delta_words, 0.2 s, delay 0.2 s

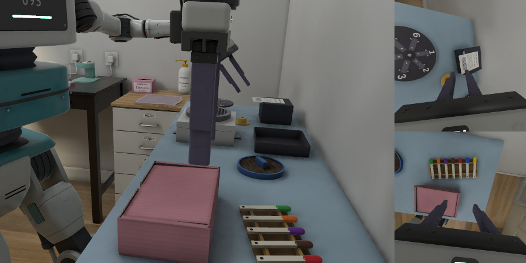R 15 148 415, 0 100 0, -12 0 -99, 80. L 176 219 1241, 63 78 -7, 77 -63 -8, 30. Base. Camera 344, 1 31 95, 100 -5 0

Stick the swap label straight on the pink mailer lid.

R right 0 L right 3 down 5 away 13 tipright 1 B500500500
